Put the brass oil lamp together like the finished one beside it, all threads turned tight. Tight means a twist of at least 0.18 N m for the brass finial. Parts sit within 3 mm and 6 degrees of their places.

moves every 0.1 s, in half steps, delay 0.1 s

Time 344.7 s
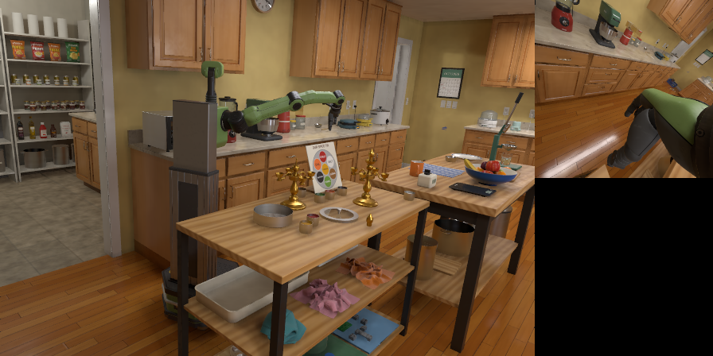C515 R604573867495600499510502599051t515502625i515592625m506543574r490540566e540532815

B512500504
hold
hold
hold
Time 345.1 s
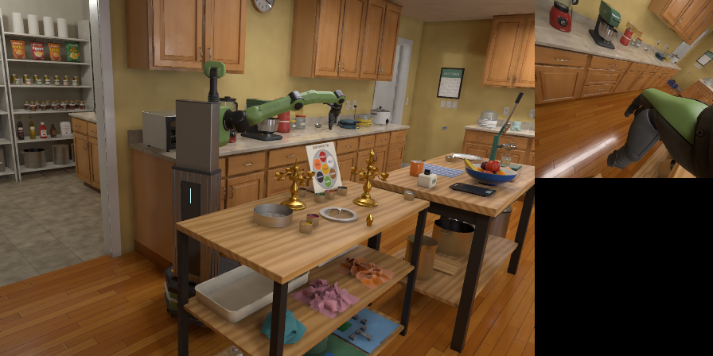C515 R606573872495600499509501600051t515502625i515592625m506543574r490540566e543532822

R499500498500500500500
hold
R501500502
hold
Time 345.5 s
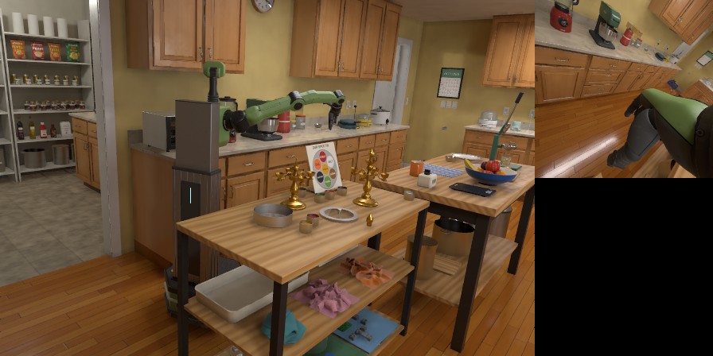C515 R605573872495600499509501600051t515502625i515592625m506543574r490540566e543532822

hold
hold
hold
hold
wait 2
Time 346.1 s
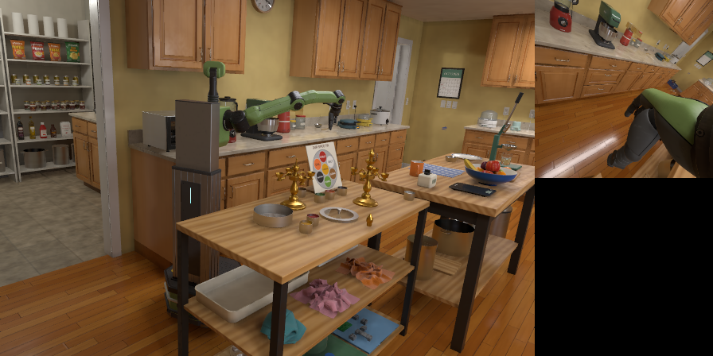C515 R606573872495600499509501600051t515502625i515592625m506543574r490540566e543532822

R500458500509500496500
R500416500518500491500
R498388494526500488500
R498388487528502487500
